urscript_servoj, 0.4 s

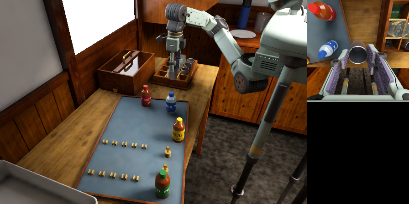R joints 43 110 -57 114 -56 109 71, 559 123 185, 0 1 -100, 21 -98 -1, 42. Torso joints 584. Base. Camera 120 952 665, 45 -67 -59, -83 -55 -1
servoj([0.7545, 1.9239, -0.9934, 1.9894, -0.9786, 1.8994, 1.2321])
rq_move(165)
set_torso([0.584])
set_base([0.000, 0.000, 0.0000])

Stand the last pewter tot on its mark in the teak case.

servoj([1.0579, 1.9077, -1.0031, 2.0452, -0.9825, 1.8779, 0.9686])
rq_move(174)
